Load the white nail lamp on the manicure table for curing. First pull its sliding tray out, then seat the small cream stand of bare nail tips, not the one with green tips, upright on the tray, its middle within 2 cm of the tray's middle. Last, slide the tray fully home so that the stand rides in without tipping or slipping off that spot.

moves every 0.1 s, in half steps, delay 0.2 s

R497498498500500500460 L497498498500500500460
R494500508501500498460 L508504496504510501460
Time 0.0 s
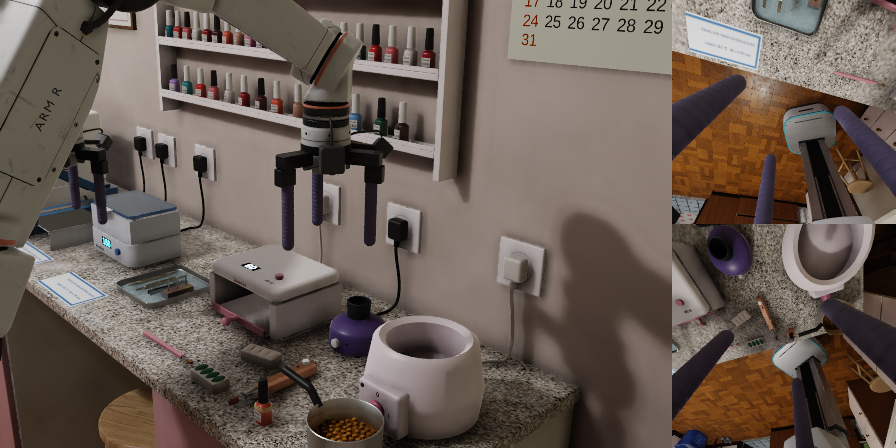C518 R498587496500600500595500468116e449491415 L383601559500600500595500468116e331507480

R491504523505498496460 L525510493510524502460
R487510547508496491460 L542518488517536504460
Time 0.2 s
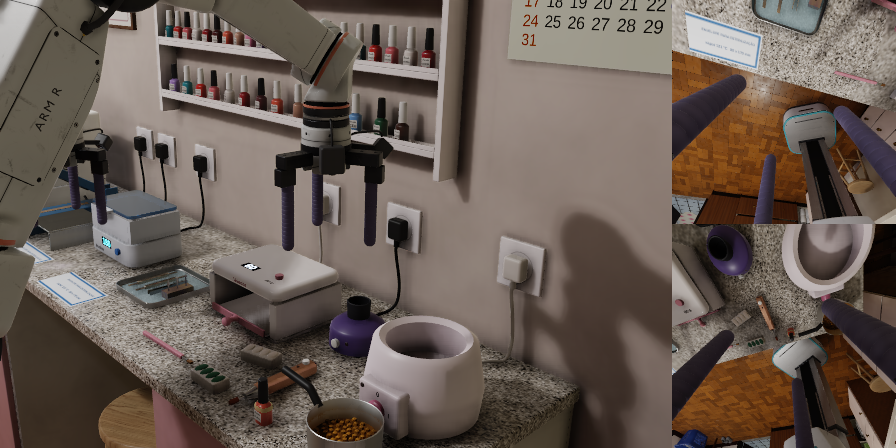C518 R497587496500600500595500468102e449491415 L384602559500600502594501465105e331506480

R483516566512496489485 L554524486521546505460
R481520580515496486500 L558526487524550504469
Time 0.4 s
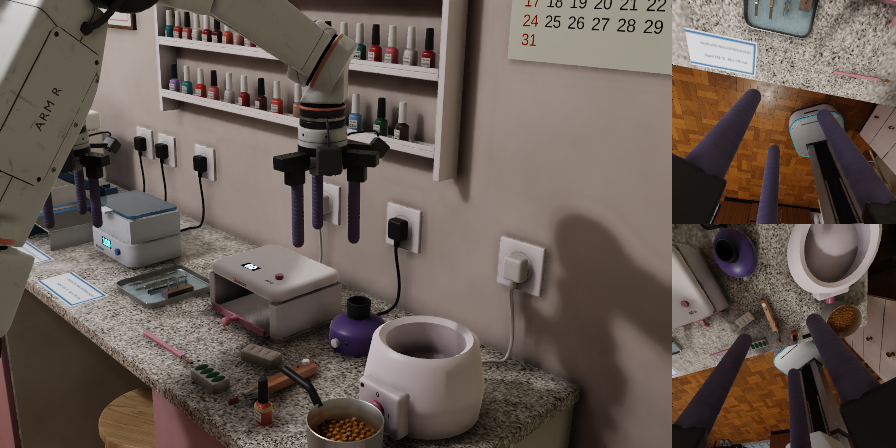C518 R496588501503600503595498469062e448492418 L389604558499600508588505453065e334506478

R478520584516494484500 L559526485524550504500
R477520586516494484500 L560526483524552504500
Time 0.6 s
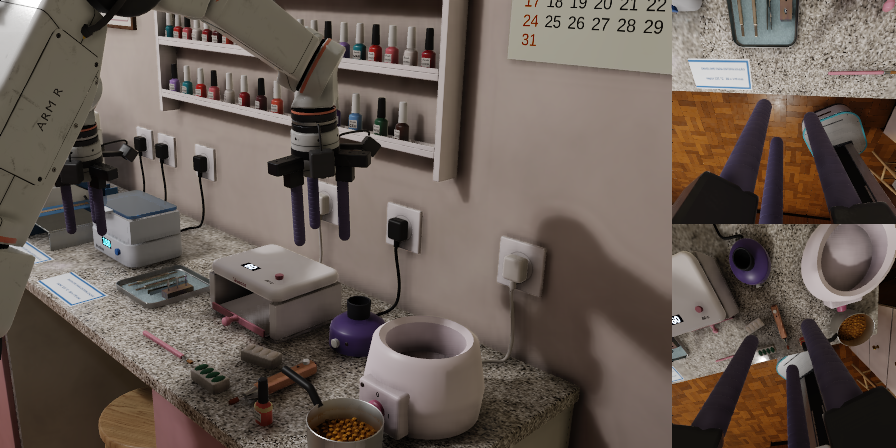C518 R495591510508599508595495471060e446493422 L395607556499599517577511438034e338506475

R477520586517494485500 L560526483524552504500
R477520586517494485500 L562524484525552503500e525508488
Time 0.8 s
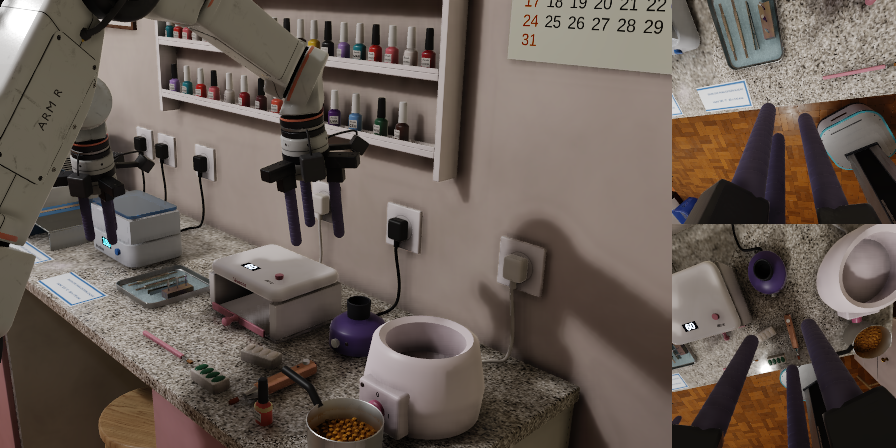C518 R493593520513598514596491472060e443495428 L402610555501597525563519425034e341505472

R478518587517494485500 L563524483525552503500e514510500
R478518587517494485500 L563524483524550504500e515514506
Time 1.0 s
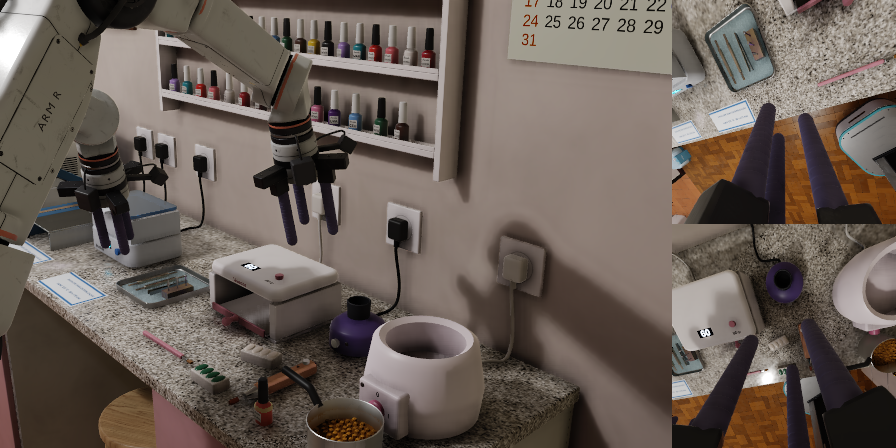C518 R491596529518596520596488474060e440498433 L410613553506594533547527416034e344506470

R477520589517494485500 L564526486524550504500e515518510
R478520584517494485500 L564526486524552504500e513522516
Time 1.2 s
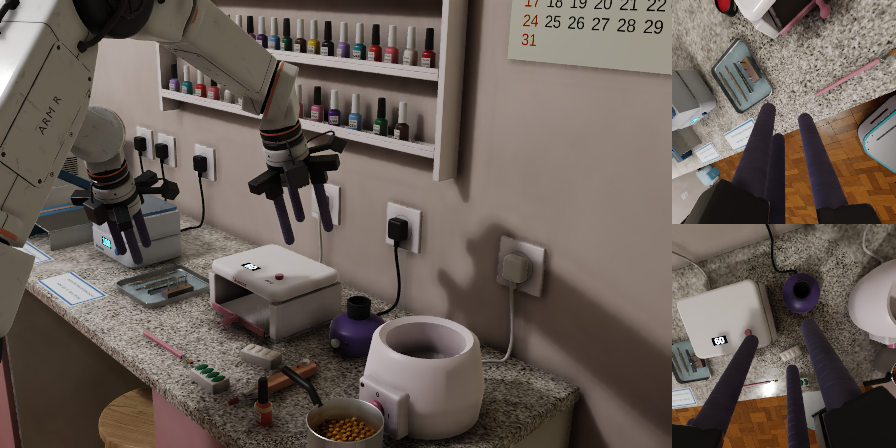C518 R488598539523594526596484475060e437501438 L417616551511591540529536411034e346507470

R479518583517494485500 L560526488524550504500e513524516
R479516580517494485500 L558528489524548504500e515530520
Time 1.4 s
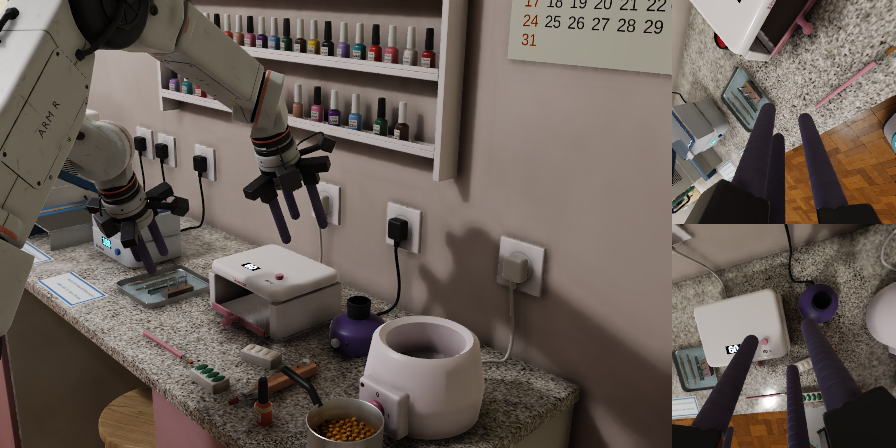C518 R486601549527591532595480476060e434504444 L424619550518587545510544411034e347508471

R480518578517494485500 L558528494522548503500e516534523
R481522577515494486500 L556530497522546503500e518536523
